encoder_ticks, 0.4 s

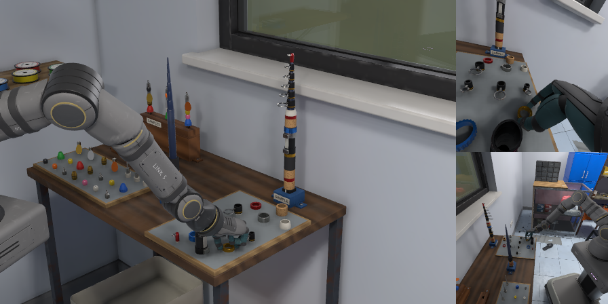R joints 80 64 28 96 -41 -11 34, 424 -369 25, 37 25 -89, 57 -82 0, 14, tips 14 18 105, 13 53 106, 6 37 58. Torso joints 564. Base. Camera -677 -905 748, 83 41 -38, 43 -90 -2
2953,2774,2362,3138,1577,1919,2431,14,14,18,105,13,53,106,6,37,58,564,0,0,2048

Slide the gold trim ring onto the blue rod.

2955,2749,2364,3154,1593,1921,2440,0,13,29,103,14,44,104,6,37,56,564,0,0,2048
